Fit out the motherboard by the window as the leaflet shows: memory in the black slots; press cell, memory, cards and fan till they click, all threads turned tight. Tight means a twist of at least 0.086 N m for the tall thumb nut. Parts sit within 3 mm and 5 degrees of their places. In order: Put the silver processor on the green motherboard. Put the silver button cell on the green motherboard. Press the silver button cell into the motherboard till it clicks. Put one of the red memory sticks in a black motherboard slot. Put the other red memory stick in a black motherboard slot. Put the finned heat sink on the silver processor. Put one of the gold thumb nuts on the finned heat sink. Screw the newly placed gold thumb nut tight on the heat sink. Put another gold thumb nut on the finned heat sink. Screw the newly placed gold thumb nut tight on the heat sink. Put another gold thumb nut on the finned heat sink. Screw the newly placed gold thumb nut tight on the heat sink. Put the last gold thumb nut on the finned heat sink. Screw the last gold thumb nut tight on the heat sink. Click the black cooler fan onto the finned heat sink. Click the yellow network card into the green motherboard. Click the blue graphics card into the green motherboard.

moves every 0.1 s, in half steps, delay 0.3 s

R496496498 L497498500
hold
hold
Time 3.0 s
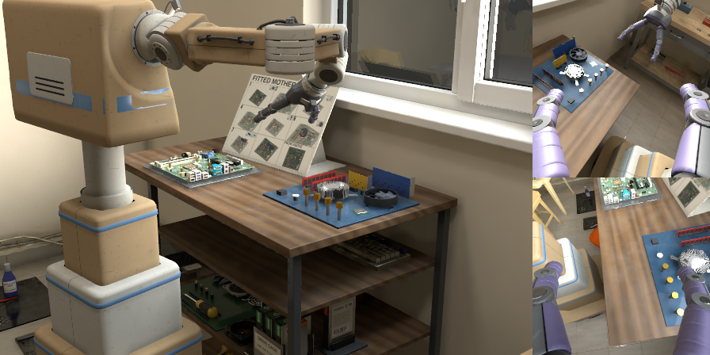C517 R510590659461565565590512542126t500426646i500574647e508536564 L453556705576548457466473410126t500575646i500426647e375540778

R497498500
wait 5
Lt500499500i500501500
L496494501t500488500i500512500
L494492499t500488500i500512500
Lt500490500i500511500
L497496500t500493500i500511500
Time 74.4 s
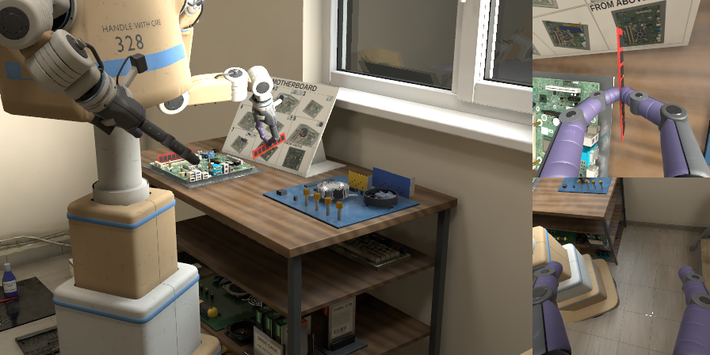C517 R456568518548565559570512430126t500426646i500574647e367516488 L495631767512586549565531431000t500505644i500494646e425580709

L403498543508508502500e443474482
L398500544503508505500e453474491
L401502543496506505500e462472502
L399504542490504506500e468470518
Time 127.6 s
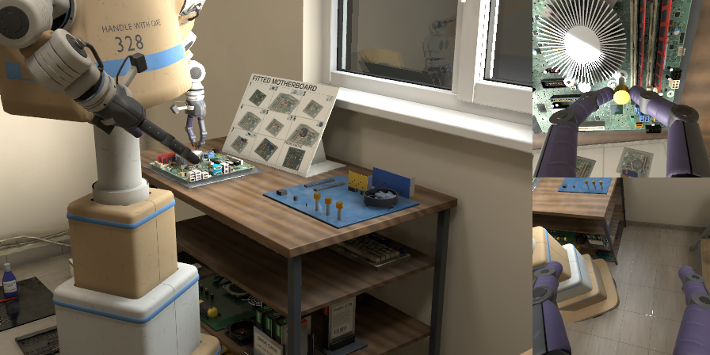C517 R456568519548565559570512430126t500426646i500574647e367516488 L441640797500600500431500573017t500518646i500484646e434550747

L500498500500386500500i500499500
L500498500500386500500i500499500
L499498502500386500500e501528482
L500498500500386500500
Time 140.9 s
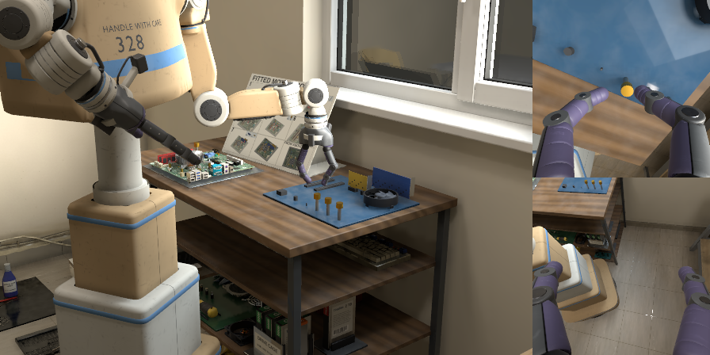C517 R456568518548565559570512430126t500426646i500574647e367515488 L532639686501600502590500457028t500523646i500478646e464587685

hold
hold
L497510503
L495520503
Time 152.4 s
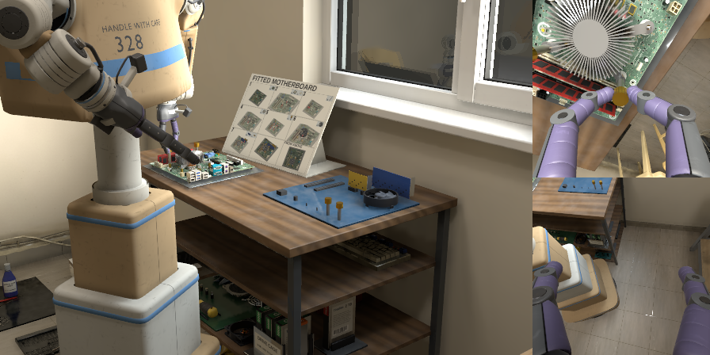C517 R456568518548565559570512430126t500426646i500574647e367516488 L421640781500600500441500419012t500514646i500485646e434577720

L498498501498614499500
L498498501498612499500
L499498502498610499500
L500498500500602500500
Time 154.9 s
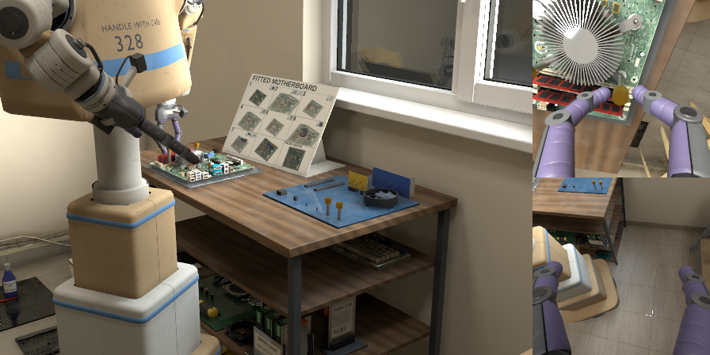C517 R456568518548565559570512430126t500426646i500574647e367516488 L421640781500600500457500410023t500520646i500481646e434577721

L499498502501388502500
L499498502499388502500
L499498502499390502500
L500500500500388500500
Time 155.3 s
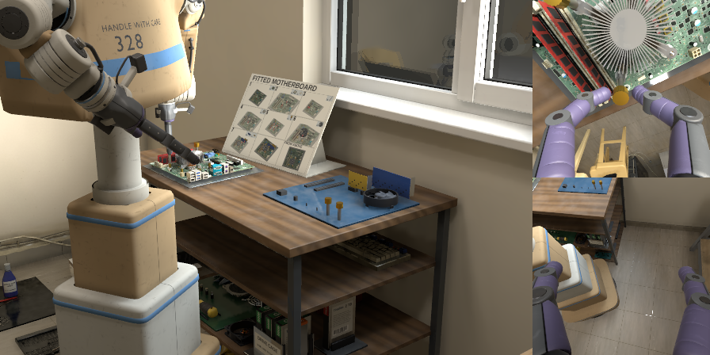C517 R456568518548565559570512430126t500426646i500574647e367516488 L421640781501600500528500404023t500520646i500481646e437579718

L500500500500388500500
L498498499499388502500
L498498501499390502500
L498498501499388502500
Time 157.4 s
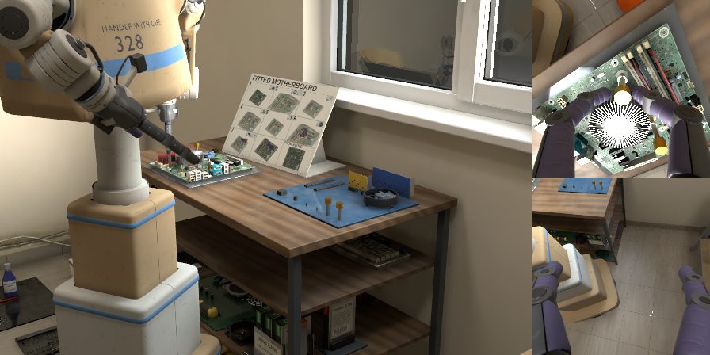C517 R456568518548565559570512430126t500426646i500574647e367516488 L420640781500600500488500599019t500518646i500482646e441577722

hold
Lt500495499i500504498
Lt500489496i500512494
Lt500484494i500519490
Li500520490
L500498500500504500500t500485494i500521490
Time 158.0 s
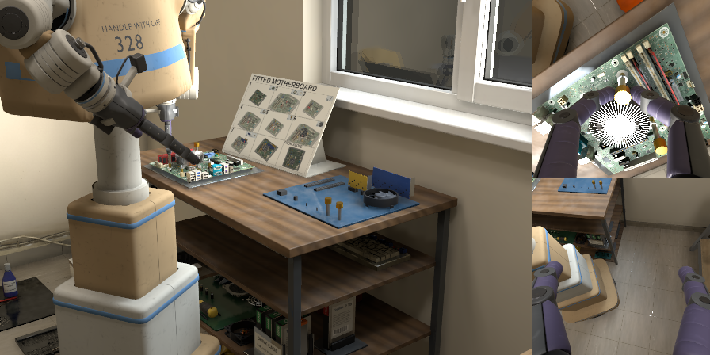C517 R456568518548565559570512430126t500426646i500574647e367516488 L420640781500600500488500599013t500516646i500487646e441577722

L500498500500530500500
L500498500500560500500
L500498500500588500500
L500498500501604498500
L500498500501610498500
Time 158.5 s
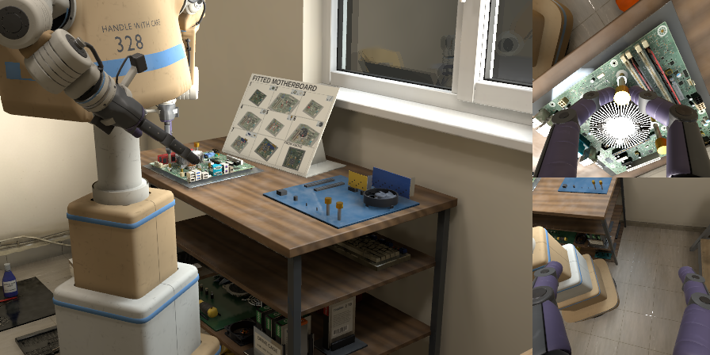C517 R456568518548565559570512430126t500426646i500574647e367516488 L420640781500600500502500600012t500515646i500487646e441578721

L500498500500612500500
L500498500500614500500
L500498500501610498500
L500498500501612498500
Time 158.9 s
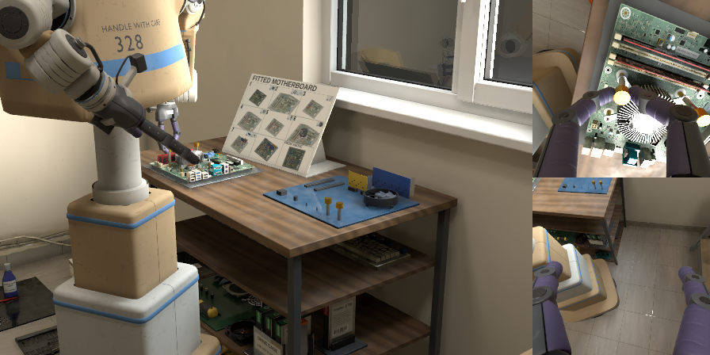C517 R456568518548565559570512430126t500426646i500574647e367516488 L420640781500600500562500579012t500515646i500487646e440579719

L500498500501614498500
L500498500500614500500
L500498500500614500500
L500498500501612498500
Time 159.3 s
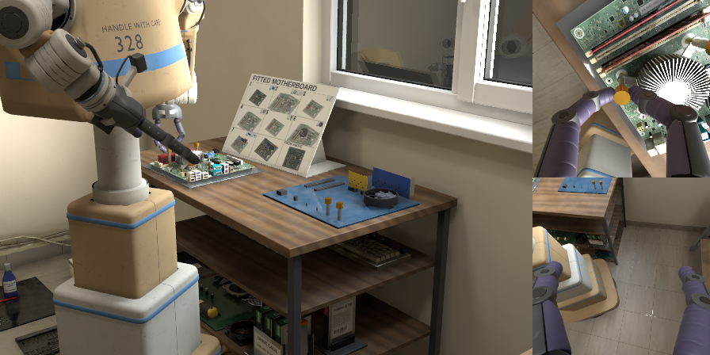C517 R456568519548565559570512430126t500426646i500574647e367516488 L420640782500600499600500497012t500515646i500487646e439580717

L500498500501610498500
L501498498500614500500e489494509
L501498498500614500500
L501498498498612499500i500520491
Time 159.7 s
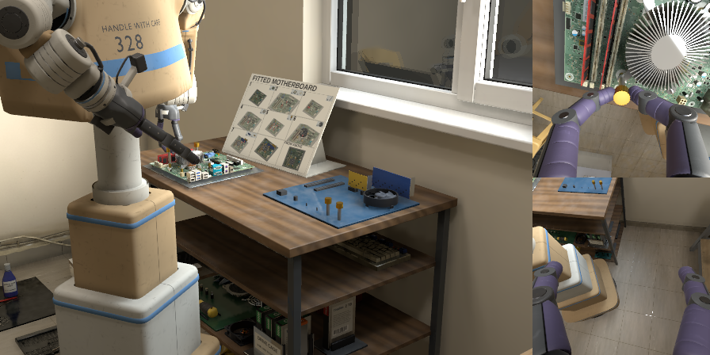C517 R456568519548565559570512430126t500426646i500574647e367516488 L420640782500600500566500425012t500515646i500487646e438580717

L500498500499614498500
L500498500499614498500
L500498500498612499500
L500498500500612500500
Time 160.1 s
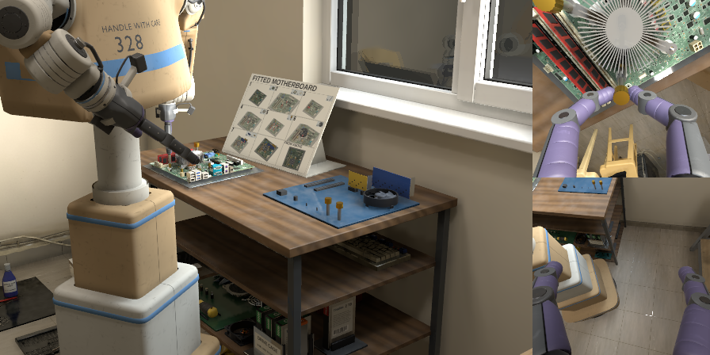C517 R456568519548565559570512430126t500426646i500574647e367516488 L421640782499600500488500401012t500515646i500486646e435578720

L500498500500610500500
L500498500498612499500
L500498500498612499500
L498498499498612499500
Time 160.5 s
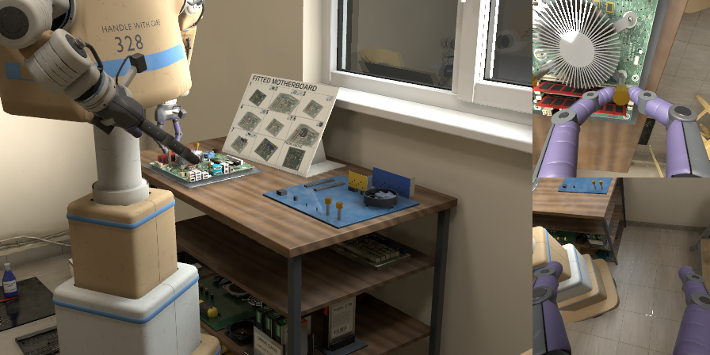C517 R456568519548565559570512430126t500426646i500574647e367516488 L421640782500600500419500441012t500515646i500486646e431575723

L498498499501612498500
L498498499498604499500
L498498499498588499500
L500498500500554500500
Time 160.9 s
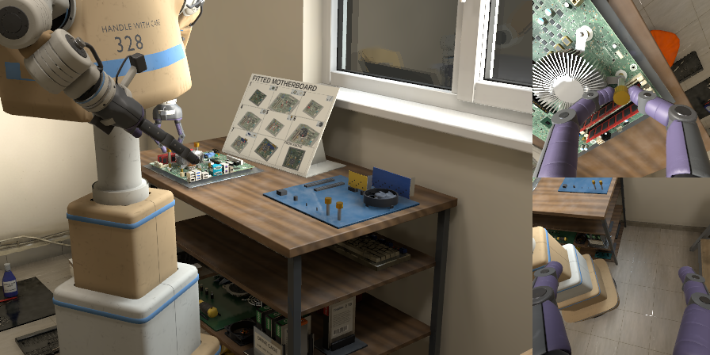C517 R456568518548565559570512430126t500426646i500574647e367516488 L421640781499600500400499508012t500515646i500486646e425571726

hold
L501498498500502500500
hold
hold
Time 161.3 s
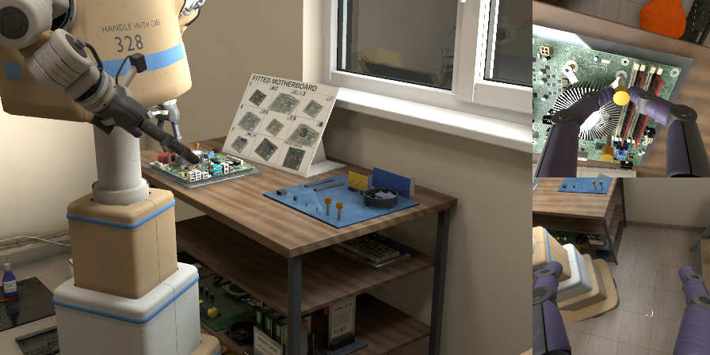C517 R456568519548565559570512430126t500426646i500574647e367516488 L421640781500600500424500565012t500515646i500487646e420567728

L498498499500496500500t500489495i500516493
L498498499500488500500t500496499i500506498
L500498500500466500500t500501500i500499500e512510495
L500498500500438500500t500503500i500497500
L500498500500412500500t500504500i500496500
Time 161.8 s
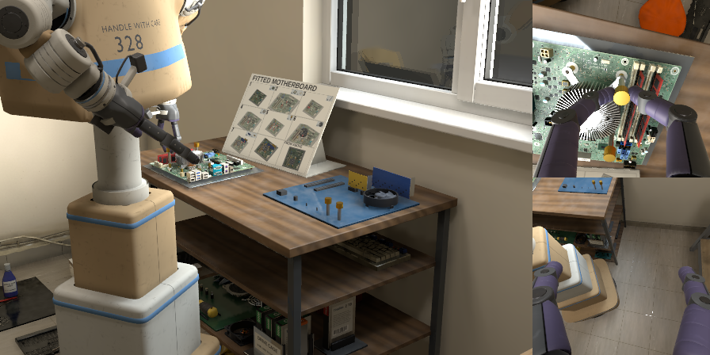C517 R456568519548565559570512430126t500426646i500574647e367516488 L421640781500600500423500564012t500515646i500486646e420566728

L502498501500394500500e531524486
L502498501500388500500
L502500501499388502500i500499500
L499500502499388502500i500499500
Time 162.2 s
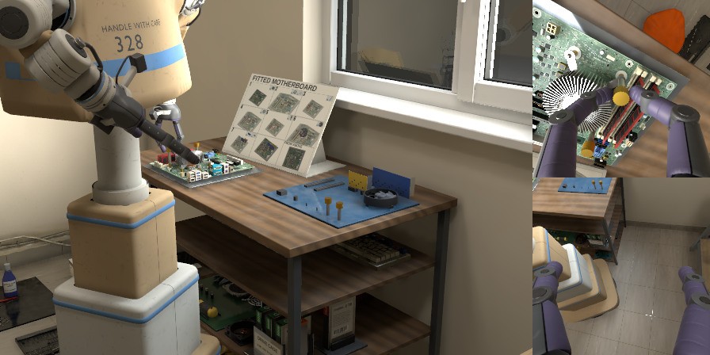C517 R456568518548565559570512430126t500426646i500574647e367516488 L420640781500600500402500520020t500519646i500482647e425570726

L499498502499388502500t500501500i500499500
L500498500501386502500i500499500
L500498500501388502500
L500498500502390501500
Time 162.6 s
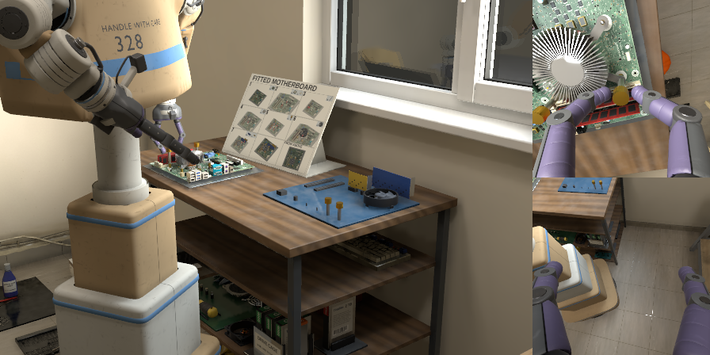C517 R456568518548565559570512430126t500426646i500574647e367516488 L420640782501600499419500442022t500520646i500481647e431575723

L500498500500388500500
L500500500499388502500
L499500502499388502500
L499500502499390502500
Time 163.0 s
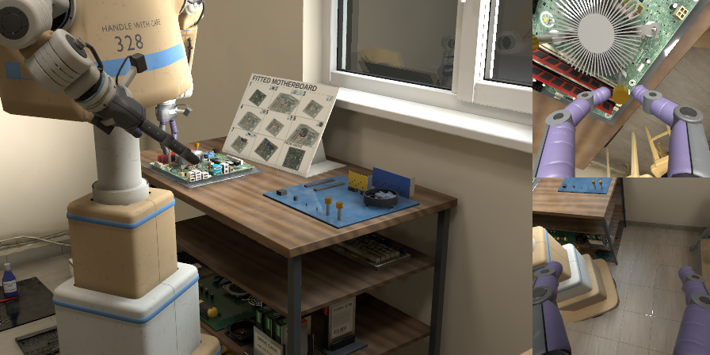C517 R456568518548565559570512430126t500426646i500574647e367516488 L420640781500600500478500403024t500521646i500480647e435578720

L499498502501388502500
L500498500501388502500
L500498500500388500500
L500498500500388500500
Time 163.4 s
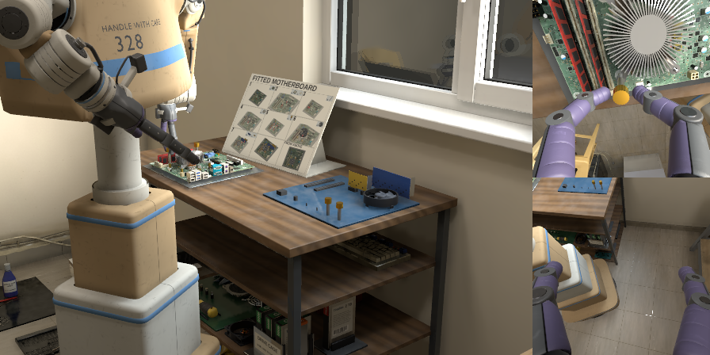C517 R456568518548565559570512430126t500426646i500574647e367516488 L420640782500600499564499423024t500521646i500480647e438579717

L500500500499388502500
L500500500499386502500
L500498500499388502500
L500498500499390502500
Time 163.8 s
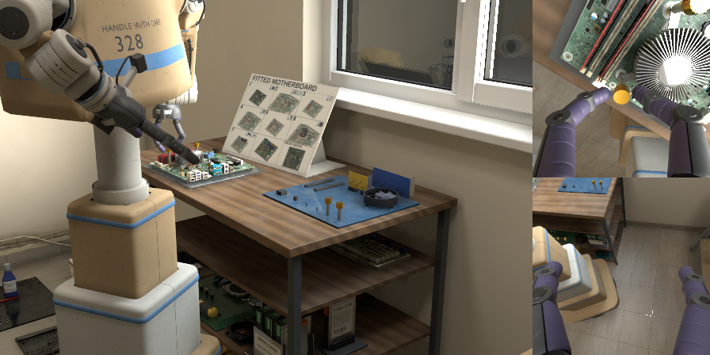C517 R456568518548565559570512430126t500426646i500574647e367516488 L420640781501600500600499494024t500521646i500480647e439580717

L500498500500390500500e500498506
L499498502500388500500
L500498500499390502500
L500498500499398502500
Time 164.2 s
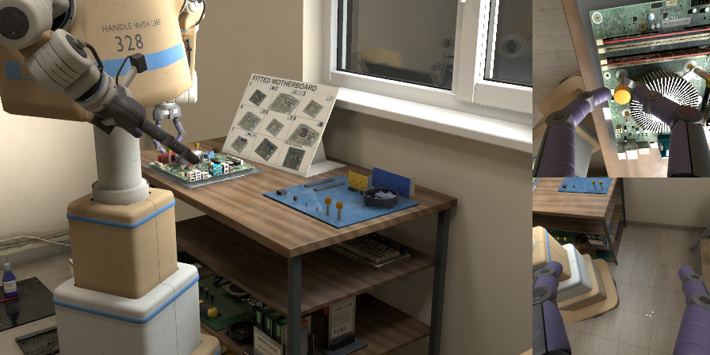C517 R456568518548565559570512430126t500426646i500574647e367516488 L420640781500600500572500569024t500521646i500480647e440579719

L500500500500412500500
L499498502500446500500
L500498500498480501500
hold
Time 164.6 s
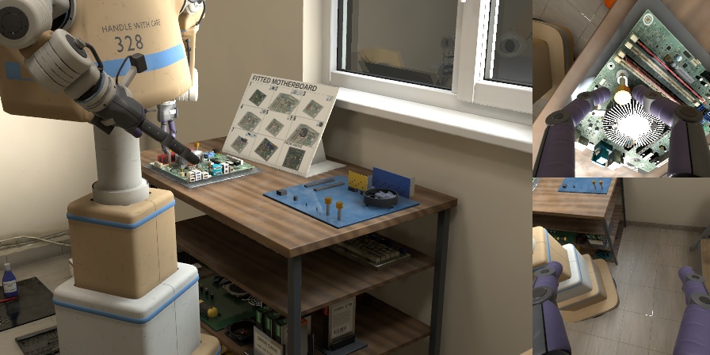C517 R456568518548565559570512430126t500426646i500574647e367516488 L420640781500600500504500600024t500521646i500480647e441578721

hold
Lt500495500i500505500
hold
Lt500495500i500505500
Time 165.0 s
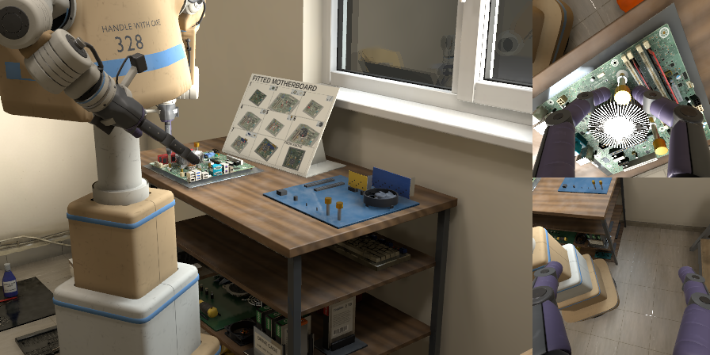C517 R456568518548565559570512430126t500426646i500574647e367516488 L420640781500600500488500599024t500521646i500480647e441577722

Lt500500499i500505500
Lt500501500i500505500
Lt500495498i500505498
Lt500488496i500513494
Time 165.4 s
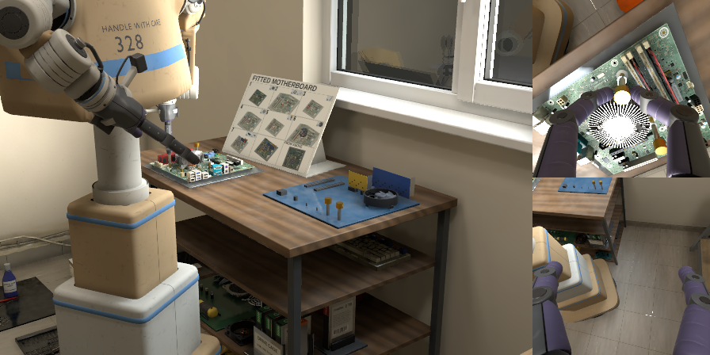C517 R456568519548565559570512430126t500426646i500574647e367516488 L420640781500600500488500599016t500518646i500485647e441577722

L499500502t500483493i500520490
L499500502500504500500t500483493i500521490
L500498500500530500500
L500498500500560500500i500521490
L500498500501586498500
L498498499501602498500
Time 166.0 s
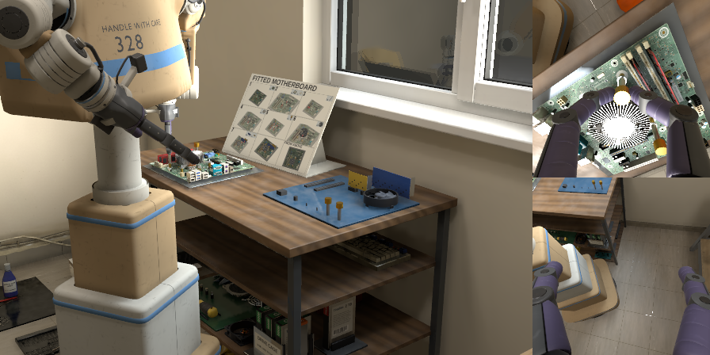C517 R456568518548565559570512430126t500426646i500574647e367516488 L420640781500600500492500600012t500515646i500487646e441577722

L500498500500612500500
L500498500500614500500
L500498500501610498500
L500498500501614498500
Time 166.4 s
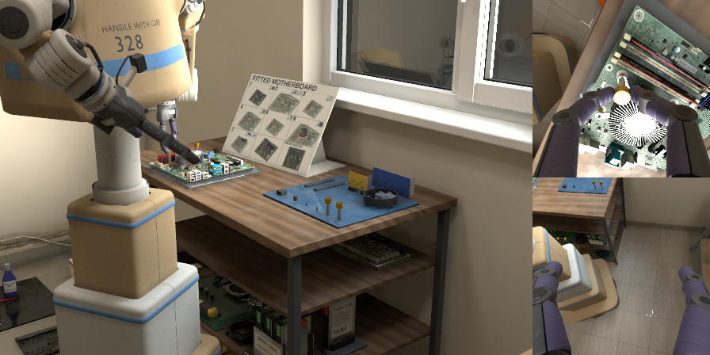C517 R456568519548565559570512430126t500426646i500574647e367516488 L420640781500600499544500590012t500515646i500487646e440579720

L500498500501614498500
L500498500501614498500
L500498500501614498500
L500498500500614500500
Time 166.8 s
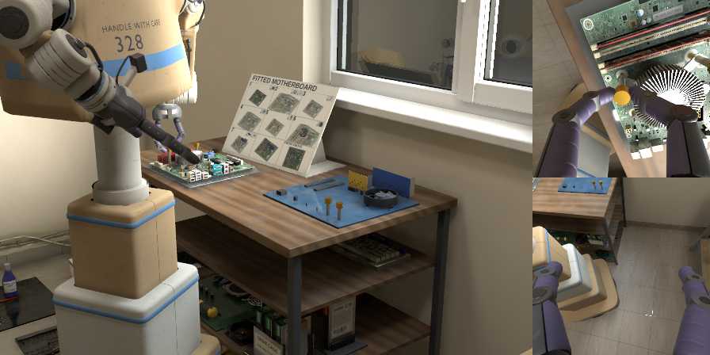C517 R456568519548565559570512430126t500426646i500574647e367516488 L420640782500600499598501518012t500515646i500487646e439580717

L500498500500610500500
L500498500501612498500
L501498498501612498500e489492509
L501498498500610500500
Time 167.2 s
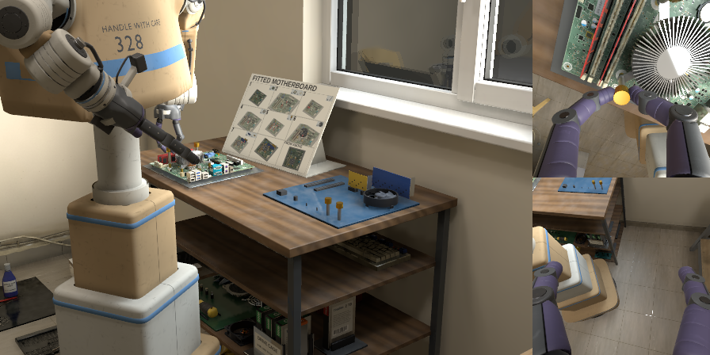C517 R456568519548565559570512430126t500426646i500574647e367516488 L420640782499600500580500439012t500515646i500487646e438580717

L500498500498612499500
L500498500499614498500
L500498500499612498500t500486494i500523489
L500498500498612499500
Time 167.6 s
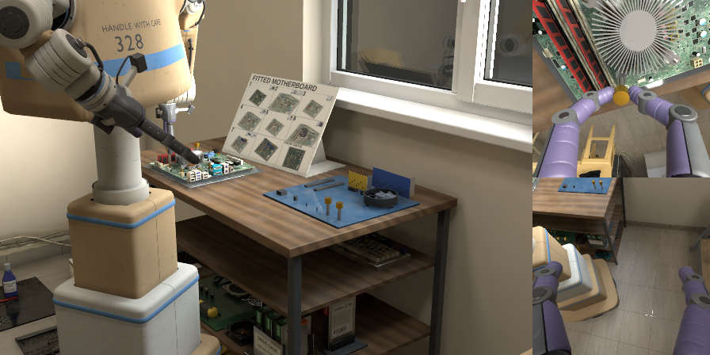C517 R456568519548565559570512430126t500426646i500574647e367516488 L421640782499600500510500401012t500515645i500486646e436578719

L500498500500614500500
L500498500500614500500
L498498499498612499500
L500498500498612499500
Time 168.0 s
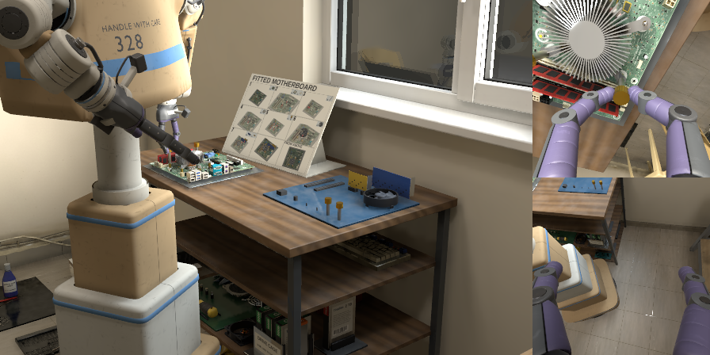C517 R456568518548565559570512430126t500426646i500574647e367516488 L421640782499600500434500425012t500515646i500486646e432576722

L500498500498610499500
L498498499498610499500
L498498499498602499500
L498498499501588498500
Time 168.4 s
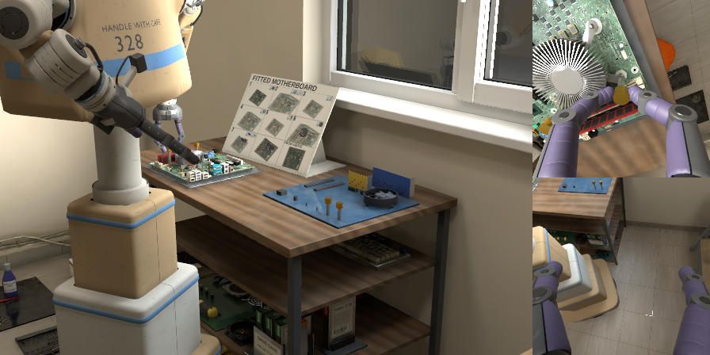C517 R456568519548565559570512430126t500426646i500574647e367516488 L421640781499600500400499498012t500515646i500487646e425571726

L500498500501554498500
hold
L500498500
hold
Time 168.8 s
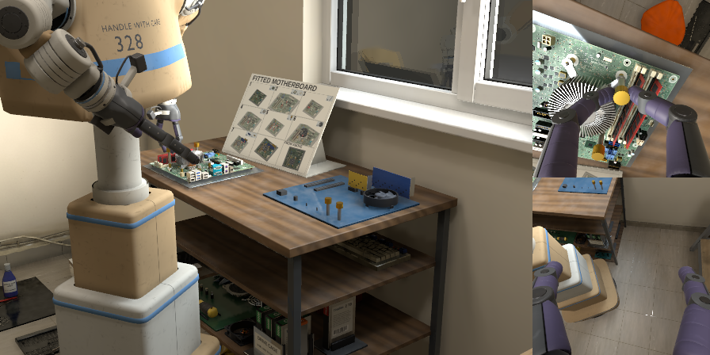C517 R456568519548565559570512430126t500426646i500574647e367516488 L421641781500600500421500562012t500515646i500486646e420566728

Lt500489496i500517492
L500498500500496500500t500496499i500506498e507506498
L500498500500490500500t500501500i500499500
L500498500500466500500t500503500i500497500
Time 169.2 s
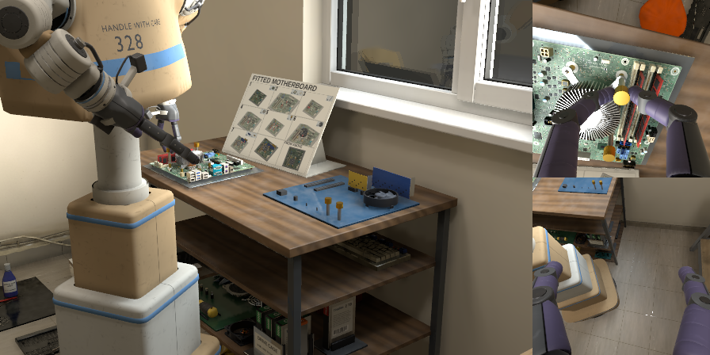C517 R456568519548565559570512430126t500426646i500574647e367516488 L421640781500600500424500565012t500515646i500486646e419566728

L500500500500438500500t500504500i500496500
L500500500499412502500
L502498501499398502500t500501500i500497500e530524488
L502498501500390500500
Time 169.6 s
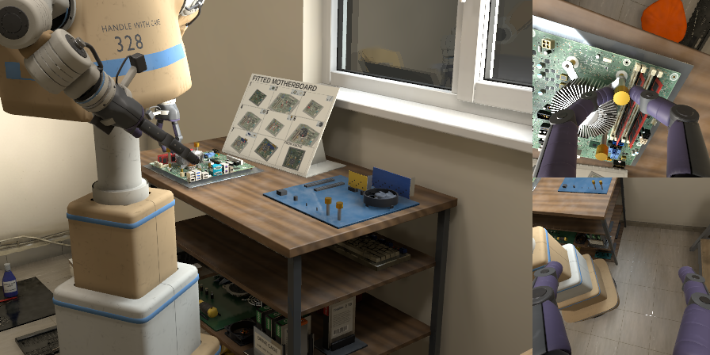C517 R456568518548565559570512430126t500426646i500574647e367516488 L420640781500600500410500544019t500518646i500483647e421568727

L502498501500388500500t500501500
L500498500499386502500
L500498500499390502500
L500500500499390502500
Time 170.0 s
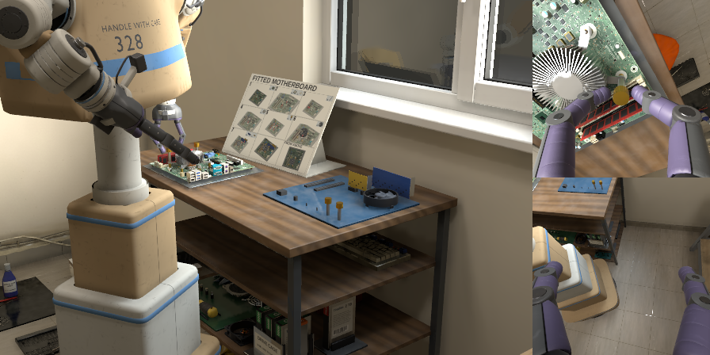C517 R456568518548565559570512430126t500426646i500574647e367516488 L421641781501600500402501478023t500520646i500480647e426571725

L499500502501390502500
L501498502501386502500
L502498501502386501500
L500500500502388501500
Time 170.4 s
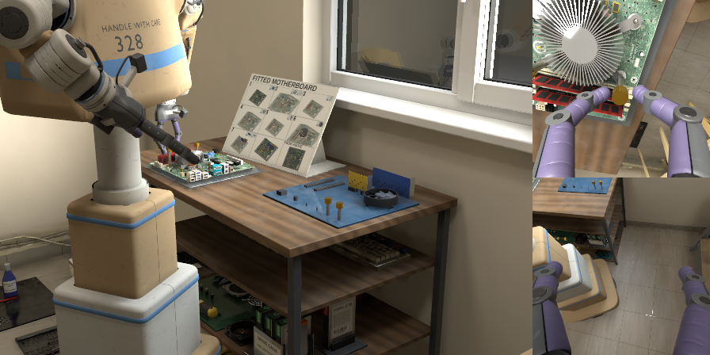C517 R456568518548565559570512430126t500426646i500574647e367516488 L420641781500600499458499409024t500521646i500480647e434577721

L498500499499390502500
L499498502499388502500
L499498502500390500500
L500498500502390501500
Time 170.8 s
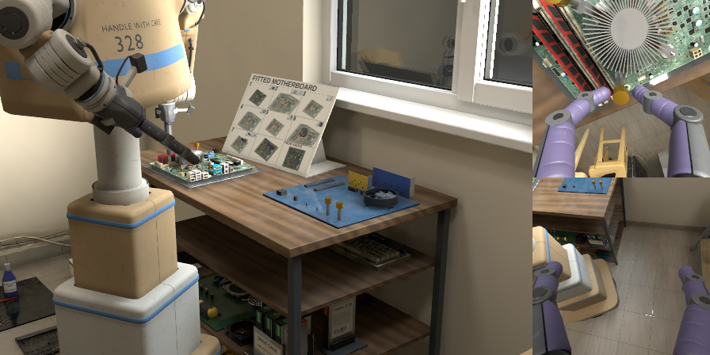C517 R456568518548565559570512430126t500426646i500574647e367516488 L420641781500600499539499408024t500521646i500480647e437579718

L500498500499390502500
L500498500499388502500
L500500500499386502500
L500500500499390502500
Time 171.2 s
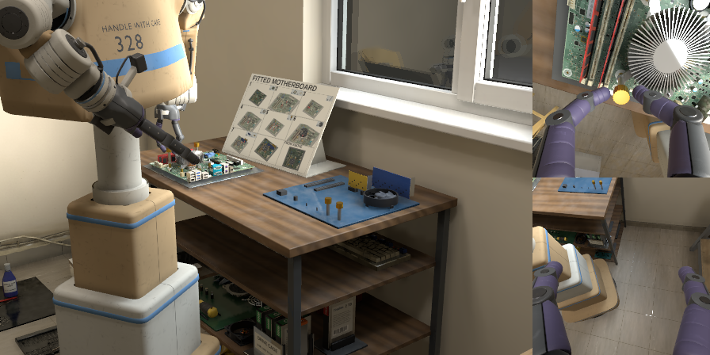C517 R456568518548565559570512430126t500426646i500574647e367516488 L421640781501600500593499464024t500521646i500480647e439580717

L499498502499388502500
L499498502500388500500
L500498500500388500500
L500498500499388502500e502496507
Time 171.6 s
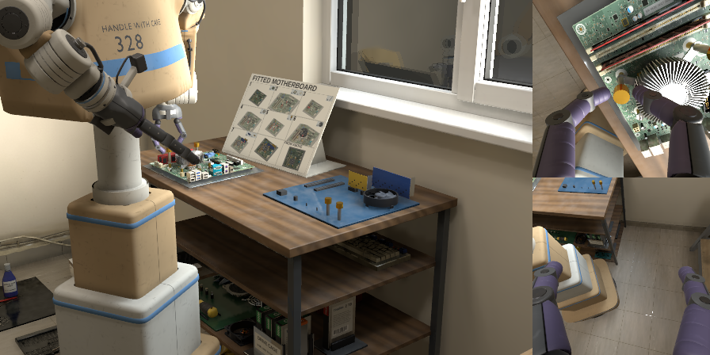C517 R456568518548565559570512430126t500426646i500574647e367516488 L420640781500600500590500544024t500521646i500480647e440580718

L500498500499390502500
L500500500500398500500
L500500500500412500500
L499498502498450501500
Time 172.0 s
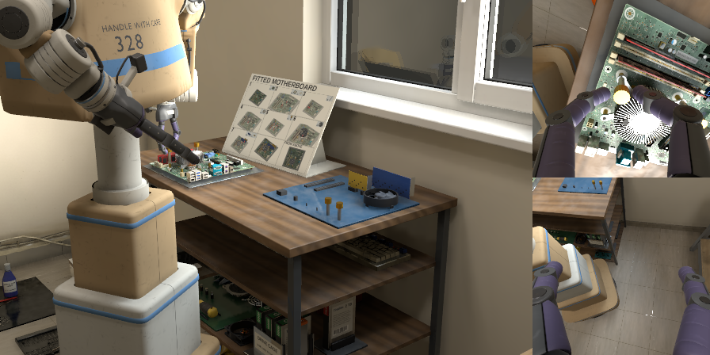C517 R456568518548565559570512430126t500426646i500574647e367516488 L420640781500600500529500596024t500521646i500480647e440579720

L500498500498482501500
hold
hold
Lt500494500i500505500
